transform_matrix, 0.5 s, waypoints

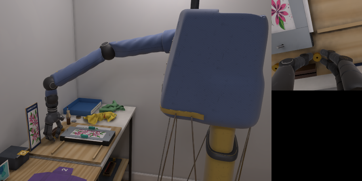R 886 -11 43, 1 0 -100, 14 99 1, 21, tips 0 -23 177, 15 20 178, -15 21 179. Base. Camera -33 1207 778, 28 -92 -27, -95 -30 2
matrix: -0.991 0.137 0.005 0.886 0.137 0.991 0.005 -0.011 -0.005 0.006 -1.000 0.043; gripper: 0.021; thumb: 0.000 -0.023 0.177; index: 0.015 0.020 0.178; middle: -0.015 0.021 0.179
base: 0.000 0.000 0.000

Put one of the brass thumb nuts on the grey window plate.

matrix: -0.951 -0.308 0.004 0.884 -0.308 0.951 0.009 -0.013 -0.006 0.007 -1.000 0.085; gripper: 0.015; thumb: 0.000 -0.022 0.177; index: 0.015 0.011 0.178; middle: -0.015 0.019 0.178
